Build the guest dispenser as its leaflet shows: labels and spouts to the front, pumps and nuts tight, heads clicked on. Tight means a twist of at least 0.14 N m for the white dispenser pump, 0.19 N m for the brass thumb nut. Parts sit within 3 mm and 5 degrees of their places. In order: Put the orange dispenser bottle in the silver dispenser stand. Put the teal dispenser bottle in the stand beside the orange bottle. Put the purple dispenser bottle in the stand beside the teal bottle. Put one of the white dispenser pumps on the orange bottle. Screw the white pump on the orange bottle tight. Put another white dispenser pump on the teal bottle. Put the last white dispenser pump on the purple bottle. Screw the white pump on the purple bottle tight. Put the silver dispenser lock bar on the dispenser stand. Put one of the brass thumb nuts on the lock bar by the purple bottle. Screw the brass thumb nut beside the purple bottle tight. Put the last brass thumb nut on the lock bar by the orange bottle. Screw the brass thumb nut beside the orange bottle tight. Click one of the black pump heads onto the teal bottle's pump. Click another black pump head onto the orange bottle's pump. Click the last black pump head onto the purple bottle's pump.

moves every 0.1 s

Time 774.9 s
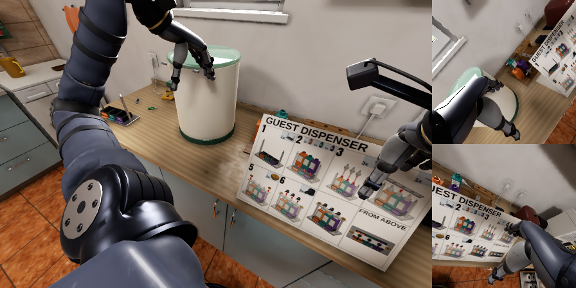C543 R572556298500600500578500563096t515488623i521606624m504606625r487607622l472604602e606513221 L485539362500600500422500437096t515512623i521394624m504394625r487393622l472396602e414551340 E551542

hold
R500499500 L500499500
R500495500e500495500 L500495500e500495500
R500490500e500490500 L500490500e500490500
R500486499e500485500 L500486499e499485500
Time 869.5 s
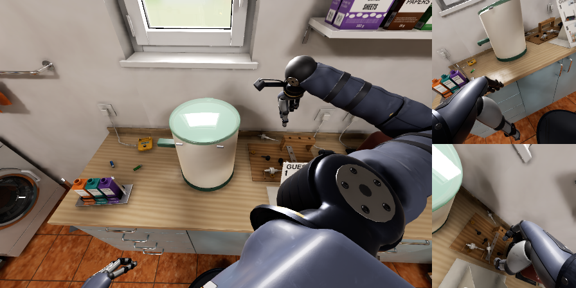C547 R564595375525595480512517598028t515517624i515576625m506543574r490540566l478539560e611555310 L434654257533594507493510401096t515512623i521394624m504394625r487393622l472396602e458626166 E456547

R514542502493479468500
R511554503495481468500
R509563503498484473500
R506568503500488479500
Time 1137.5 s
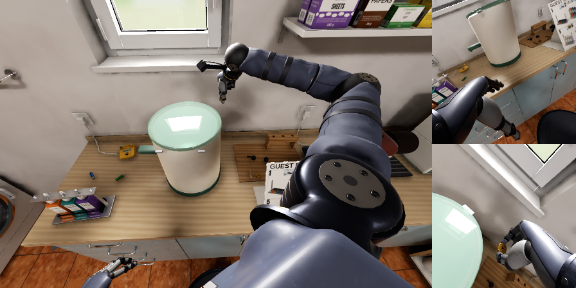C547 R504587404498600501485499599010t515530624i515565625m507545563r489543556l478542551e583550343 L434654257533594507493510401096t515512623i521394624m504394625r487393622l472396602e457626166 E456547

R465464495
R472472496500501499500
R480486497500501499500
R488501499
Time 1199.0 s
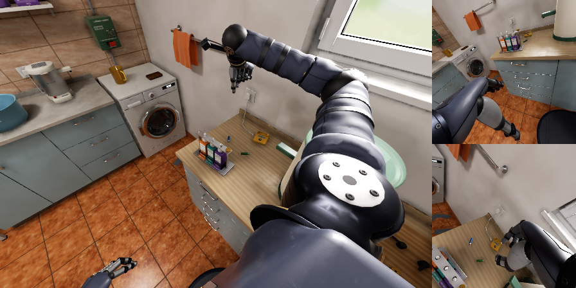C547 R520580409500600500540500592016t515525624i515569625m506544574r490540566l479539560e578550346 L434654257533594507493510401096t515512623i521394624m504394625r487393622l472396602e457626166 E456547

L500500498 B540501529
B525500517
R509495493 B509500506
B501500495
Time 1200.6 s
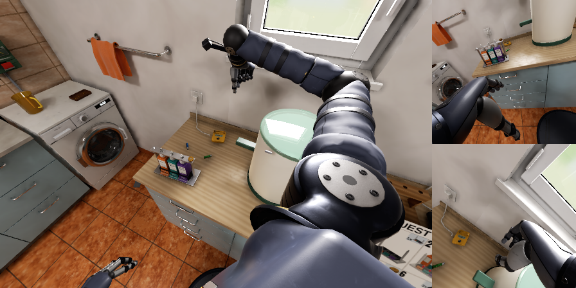C547 R521580409501600500540500592016t515525624i515569625m506544574r490540566l479539560e579549346 L434655257533594507493510401096t515512623i521394624m504394625r487393622l472396602e458626166 E456547

R502499499 B500500420
B500500421
B500500423
B500500427
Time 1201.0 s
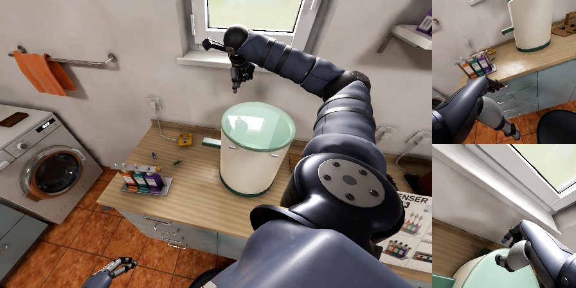C547 R521580409500600500540500592016t515525624i515569625m506544574r490540566l479539560e579549346 L434655258533594507493510401096t515512623i521394624m504394625r487393622l472396602e457626166 E456547

B500500432
R499500499 B500500437
B500500444
B500500451
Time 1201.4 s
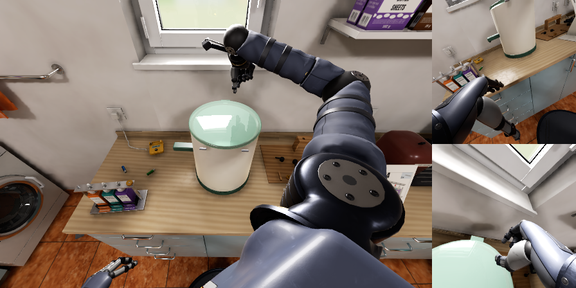C547 R521580409500600500540500592016t515525624i515569625m506544574r490540566l479539560e579550346 L434655258533594507493510401096t515512623i521394624m504394625r487393622l472396602e457626166 E456547

B500500459
R498499500 B500500468
B500500478
R498500500 L499500499 B500500487
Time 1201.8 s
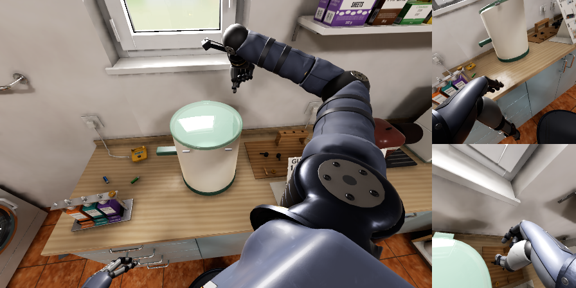C547 R520580409500600500540500592016t515525624i515569625m506544574r490540566l479539560e579550346 L434655258533594507493510401096t515512623i521394624m504394625r487393622l472396602e457626166 E456547

R498500500
hold
hold
hold
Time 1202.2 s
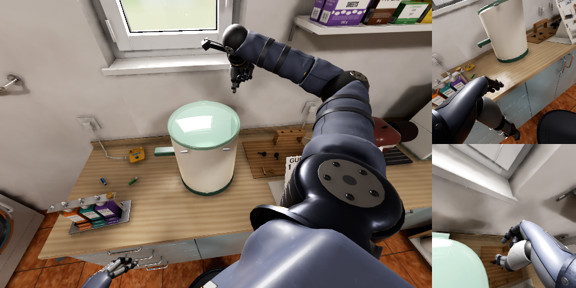C547 R520580409501600500540500592016t515525624i515569625m506544574r490540566l479539560e579550347 L434655257533594507493510401096t515512623i521394624m504394625r487393622l472396602e457626166 E456547

hold
R505505498500502500500t500498500i500502500
R511512496500505500500t500497500i500503500
R519522494500509499500
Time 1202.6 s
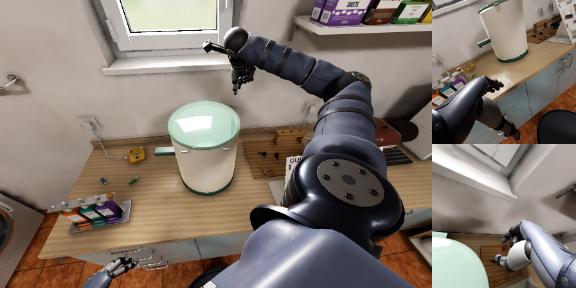C547 R523582409501600500543500590019t515523624i516570625m506544574r490540566l479539560e580550346 L434655257533594507493510401096t515512623i521394624m504394625r487393622l472396602e457626166 E456547

R526530493499512499500
R534538493499516499500
R539544492499518500500
R542548490499519500500
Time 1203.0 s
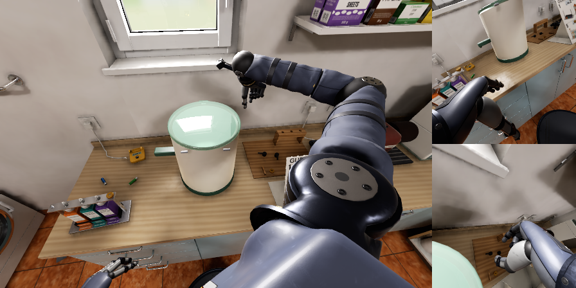C547 R534596406502600499559500580021t515522624i516572625m506544574r490540566l479539560e587551341 L434655257533594507493510401096t515512623i521394624m504394625r487393622l472396602e457626166 E456547

R543550488500520500500
R541551486500520500500
R539551484500519500500
R536552481500517500500
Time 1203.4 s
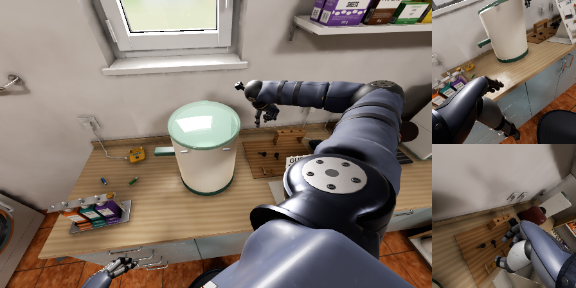C547 R555621400501600498583500556021t515522624i516572625m506544574r490540566l479539560e593551336 L434655257533594507493510401096t515512623i521394624m504394625r487393622l472396602e457626166 E456547

R533554479500516500500
R530555477501514500500
R527555475501512500500
R523556474501511500500
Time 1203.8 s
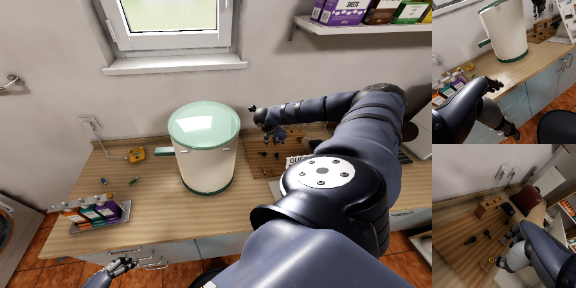C547 R568646390501600499593500537021t515522624i516572625m506544574r490540566l479539560e593552336 L434655257533594507493510401096t515512623i521394624m504394625r487393622l472396602e457626166 E456547

R518556475501509501500
R513551480500505501500
R509544485500503500500
R504533491e486516509
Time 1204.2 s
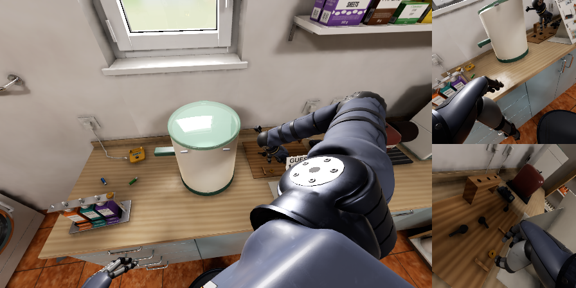C547 R575668381500600500596500528021t515522624i516572625m506544574r490540566l479539560e589559339 L434655257533594507493510401096t515512623i521394624m504394625r487393622l472396602e457626166 E456547

R501523496e489510507
R500512499
hold
hold
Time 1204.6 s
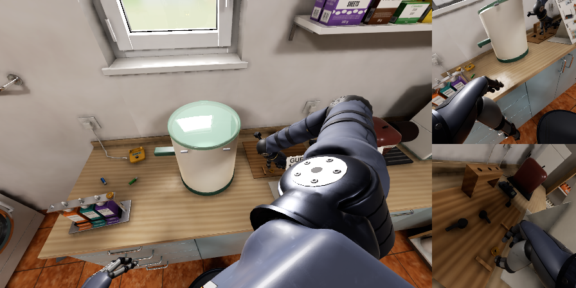C547 R575675380500600500596500528021t515522624i516572625m506544574r490540566l479539560e586562341 L434654257533594507493510401096t515512623i521394624m504394625r487393622l472396602e457626166 E456547

hold
hold
hold
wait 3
R501499500
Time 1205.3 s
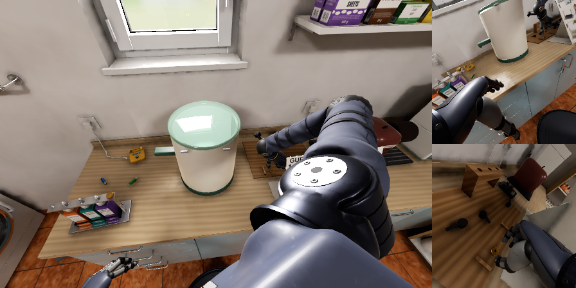C547 R575674380500600500596500528021t515522624i516572625m506544574r490540566l479539560e586562341 L434654257533594507493510401096t515512623i521394624m504394625r487393622l472396602e457626166 E456547

hold
R500500500
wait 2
R500506500
R500513500
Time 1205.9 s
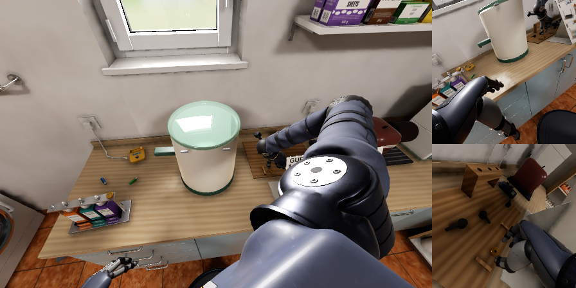C547 R575675380500600500596500528021t515522624i516572625m506544574r490540566l479539560e585563341 L434654257533594507493510401096t515512623i521394624m504394625r487393622l472396602e457626166 E456547

R500517500
R500518500
R500516500
R500512499
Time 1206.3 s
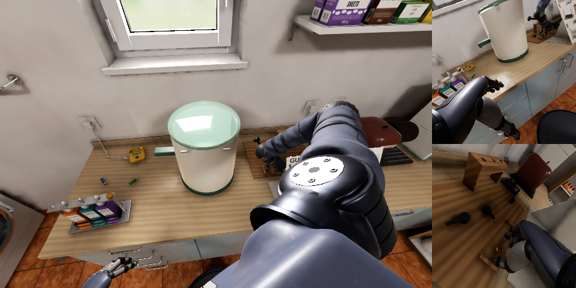C547 R575683380500600500596500528021t515522624i516572625m506544574r490540566l479539560e582568342 L434654257533594507493510401096t515512623i521394624m504394625r487393622l472396602e457626166 E456547

R500506499
hold
hold
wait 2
Rt500506500i500492500
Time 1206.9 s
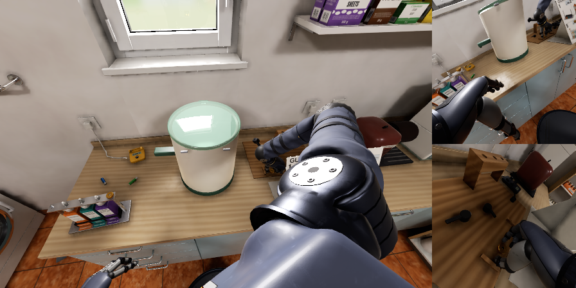C547 R575684380500600500596500528021t515522624i516572625m506544574r490540566l479539560e581569343 L434654257533594507493510401096t515512623i521394624m504394625r487393622l472396602e457626166 E456547

Ri500489500
Rt500506500i500495500
Rt500505500i500496500
Rt500503499i500496499
Rt500506498i501491497m500500498r500501498l500500498
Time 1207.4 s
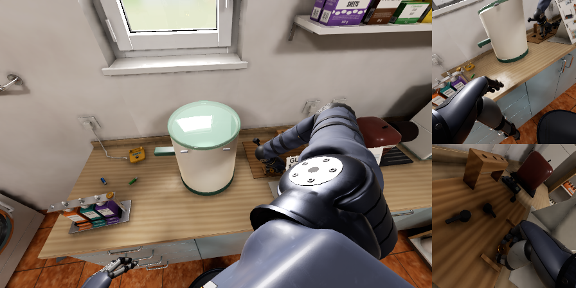C547 R575684380500600500596500528011t515528625i515565626m506544574r490540566l479539560e581569343 L434654257533594507493510401096t515512623i521394624m504394625r487393622l472396602e457626166 E456547

Rt501509497i502488496m500500497r500500497
Ri502490497m500500497r500500497l501500497
Rt501511498i501491498m500500497r500500497
Rm500500497r500500497l501501497
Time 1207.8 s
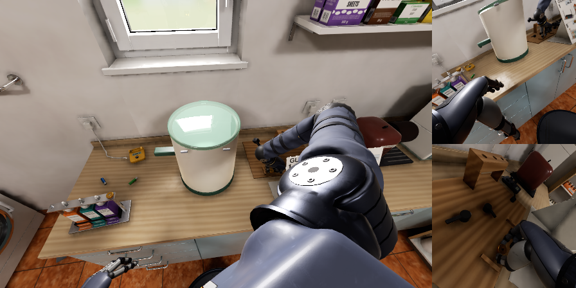C547 R575684380500600500596500528010t515528624i516562625m507544571r490540563l479539557e581569342 L434654257533594507493510401096t515512623i521394624m504394625r487393622l472396602e457626166 E456547

Rm500500497r500500497
hold
Rm500500497r500501497l500500498
R500493500
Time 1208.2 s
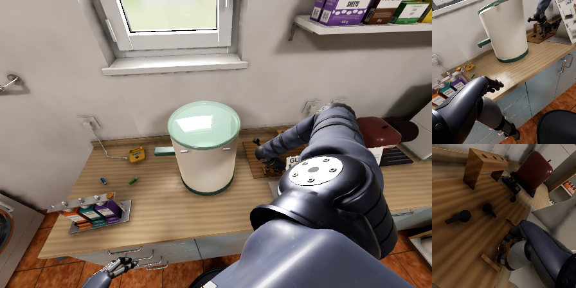C547 R575684380500600500596500528010t515528624i515563626m507544568r490540560l479540554e581569342 L434654257533594507493510401096t515512623i521394624m504394625r487393622l472396602e457626166 E456547

R500482500m500500497r500501497l500500498
R499468503
R496456508m500500497r500501498l500501498
R492448514500498500500
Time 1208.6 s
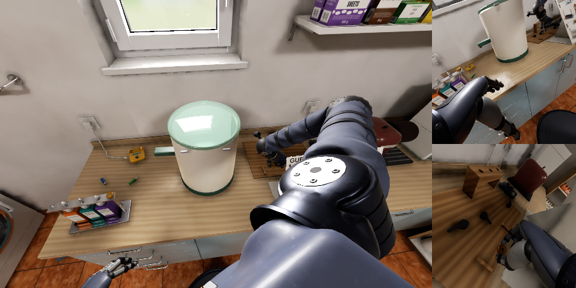C547 R574671381500600500596500528010t515528624i515563626m507544564r490541557l479540552e587561340 L434654257533594507493510401096t515512623i521394624m504394625r487393622l472396602e457626166 E456547

R488443520500495500500
R483441524500492500500m500501499r499502499l500501500
R479441526500490500500
R475443526499489500500
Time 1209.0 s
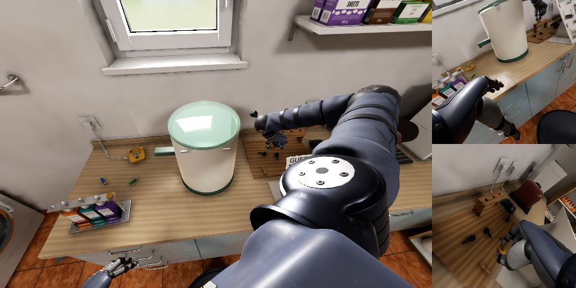C547 R568646391500600500592500538011t515528624i515563626m507545562r490543556l478542551e593553336 L434654257533594507493510401096t515512623i521394624m504394625r487393622l472396602e457626166 E456547

R472444525499487500500
R468445524500485500500
R465446522500483500500
R461448519500481500500
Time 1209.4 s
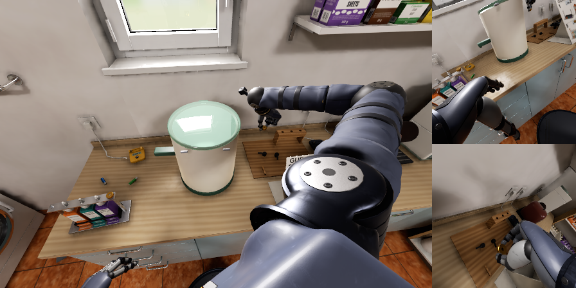C547 R554622401500600499582500558011t515528624i515563626m507545562r490543556l478542551e593551336 L434654257533594507493510401096t515512623i521394624m504394625r487393622l472396602e457626166 E456547

R458449516501480500500
R457450513501479500500
R456450509500478500500
R458451506500479500500e485496513
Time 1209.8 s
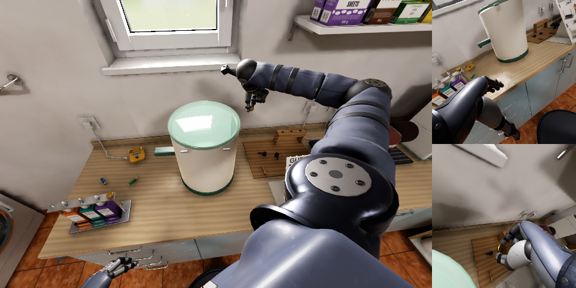C547 R536599407500600500559500581011t515528624i515563626m507545562r490543556l478542551e587551341 L434654257533594507493510401096t515512623i521394624m504394625r487393622l472396602e457626166 E456547

R462454505500482500500e484495513
R470460504500486501500e485496512
R478469503500490501500e487498509
R487479502501495500500e491498506
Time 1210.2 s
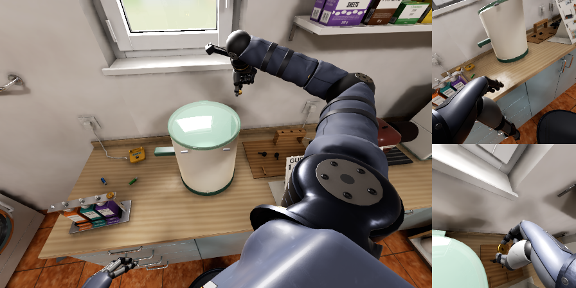C547 R523584409500600500541500591011t515528624i515563626m507545562r490543556l478542551e581550345 L434655257533594507493510401096t515512623i521394624m504394625r487393622l472396602e457626166 E456547

R495491501e496499503
R500498500500500500500e500499500
hold
hold
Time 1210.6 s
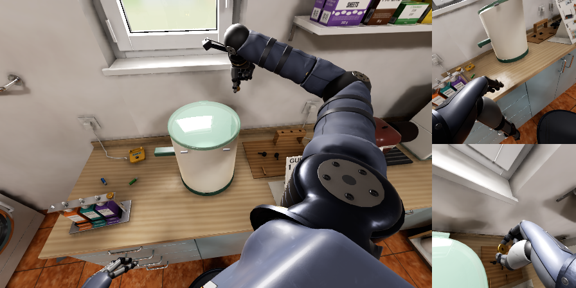C547 R521580409500600500539500592011t515528624i515563626m507545562r490543556l478542551e579550346 L434655257533594507493510401096t515512623i521394624m504394625r487393622l472396602e457626166 E456547

hold
hold
B500500505
B500500515
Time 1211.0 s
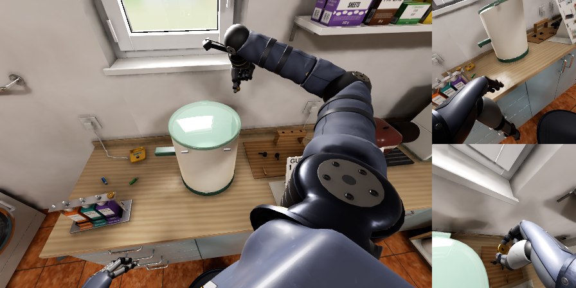C547 R521580409500600500539500592011t515528624i515563626m507545562r490543556l478542551e580550346 L434655257533594507493510401096t515512623i521394624m504394625r487393622l472396602e457626166 E456547

B500500527
R497499499 L499500499 B500500537
B500500547
R497499500 B500500555
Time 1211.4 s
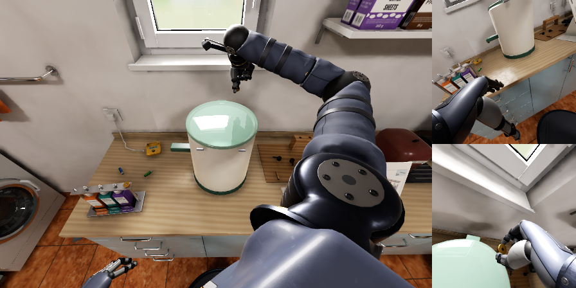C547 R520580409500600500539500592011t515528624i515563626m507545562r490543556l478542551e582550344 L434655257533594507493510401096t515512623i521394624m504394625r487393622l472396602e456626167 E456547

B500500562
R499500500500499500500 B500500568
L500500499 B500500574
B500500577
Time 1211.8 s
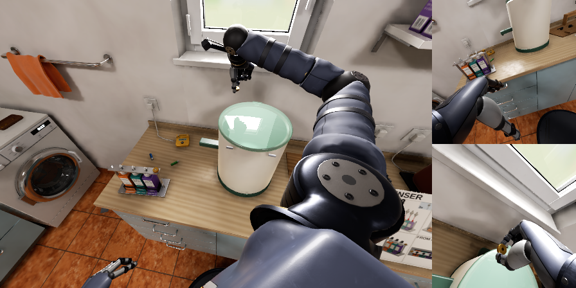C547 R520580409500600500538500593011t515528624i515563626m507545562r490543556l478542551e583550344 L434655257533594507493510401096t515512623i521394624m504394625r487393622l472396602e455626167 E456547

B500500578
B500500578
R500499499 B500500577
B500500575
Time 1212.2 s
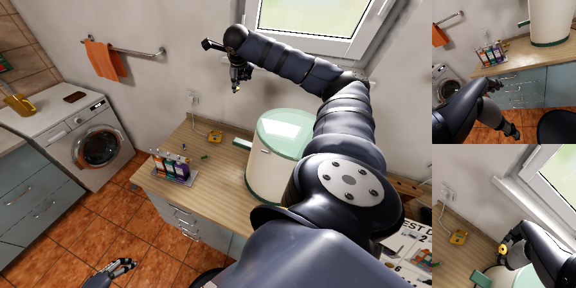C547 R520580409500600500538500592011t515528624i515563626m507545562r490543556l478542551e583550344 L434655257533594507493510401096t515512623i521394624m504394625r487393622l472396602e456626167 E456547

B500500570
B500500564
B500500557
R501500500 B500500549
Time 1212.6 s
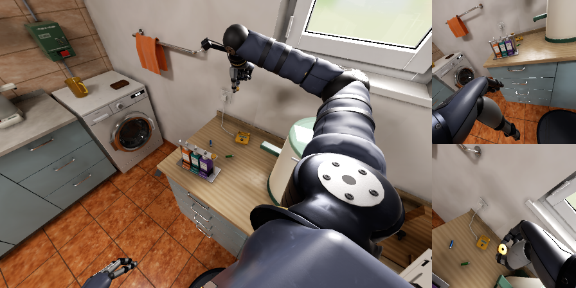C547 R520580409500600500538500592011t515528624i515563626m507545562r490543556l478542551e579550346 L434655257533594507493510401096t515512623i521394624m504394625r487393622l472396602e458626166 E456547

R502500500 B500500539
B500500529
R502500499 B500500519
L501500501
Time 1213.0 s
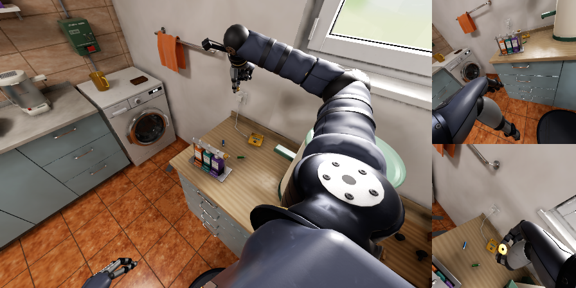C547 R520580409500600500538500592011t515528624i515563626m507545562r490543556l478542551e580550346 L434655257533594507493510401096t515512623i521394624m504394625r487393622l472396602e457626166 E456547

R502500500
hold
hold
R500499500500501500500
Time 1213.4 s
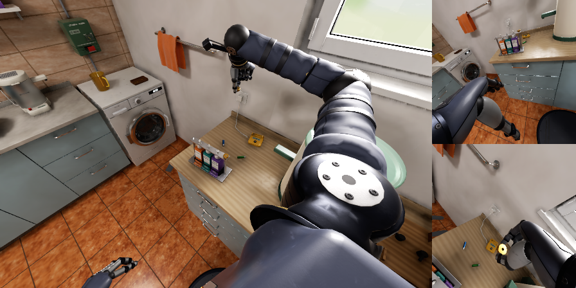C547 R521580409500600500538500592011t515528624i515563626m507545562r490543556l478542551e579550346 L434655257533594507493510401096t515512623i521394624m504394625r487393622l472396602e457626166 E456547

hold
hold
hold
R494506500
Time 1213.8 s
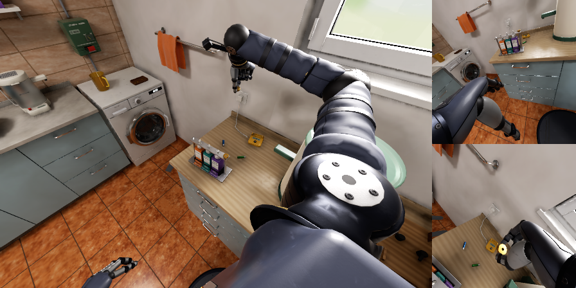C547 R521580409500600500539500592011t515528624i515563626m507545562r490543556l478542551e579550346 L434655257533594507493510401096t515512623i521394624m504394625r487393622l472396602e457626166 E456547

R487514500500499500500
R480523500500498500500
R474529500500497500500
R467537500500496500500
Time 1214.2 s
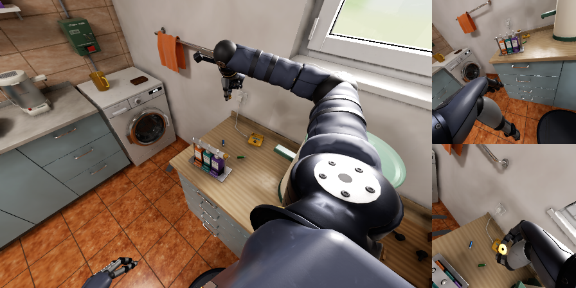C547 R511591409500600500536500593011t515528624i515563626m507545562r490543556l478542551e575552349 L434655257533594507493510401096t515512623i521394624m504394625r487393622l472396602e457626166 E456547

R462543499500495500500
R460546498500495500500
R460547498500496500500
R459546497500496500500e467516509
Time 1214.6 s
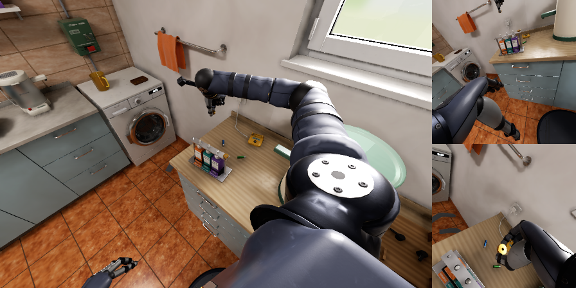C547 R493612409501600499529501596011t515528624i515563626m507545562r490543556l478542551e563559353 L434655257533594507493510401096t515512623i521394624m504394625r487393622l472396602e457626166 E456547

R460546496501496500500e467515507
R461545496501496501500
R464545496500496501500
R469539496500497500500
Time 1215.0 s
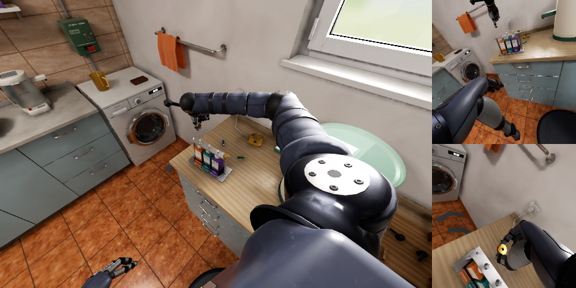C547 R477632407500600499523501597011t515528624i515563626m507545562r490543556l478542551e548567355 L434655257533594507493510401096t515512623i521394624m504394625r487393622l472396602e457626166 E456547

R475533496501498500500
R483525497t500510497
R490517498501499501500
R496508499
